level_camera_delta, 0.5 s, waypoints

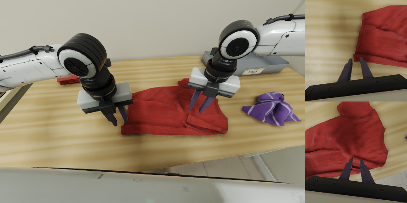R 179 356 236, 0 100 -1, 93 -1 -37, 30. L -122 360 181, 0 100 0, 97 0 26, 30. Base. Head 3 53. Camera 436, 0 80 61, 100 0 0

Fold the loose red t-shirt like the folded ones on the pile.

R496509495500500498500 L504505502499435500500 B500500500 E500499
